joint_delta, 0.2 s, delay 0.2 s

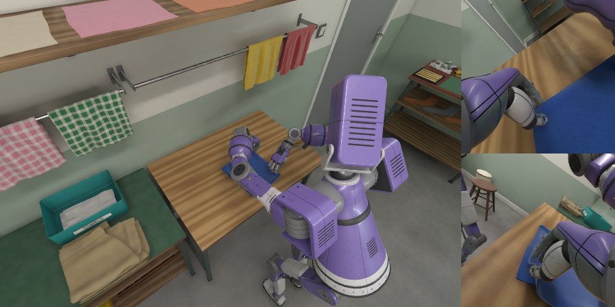R joints 72 51 -65 100 107 -64 -66, 401 -107 47, -11 16 -98, -15 97 17, 15, tips 15 32 124, 21 62 125, 4 62 125, -13 62 122. L joints 90 2 -66 46 82 -63 -49, 587 -83 48, -1 4 -100, -15 99 4, 22, tips 15 -28 125, 21 -65 126, 4 -65 126, -13 -66 122. Torso joints 436. Base. Camera -60 556 1052, 53 -39 -75, -57 -82 2

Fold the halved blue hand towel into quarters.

R521507486533445501555516t500490500i500509500m500510500r500511500 L494504510509506508494514t500509500i500491500m500492500r500491500
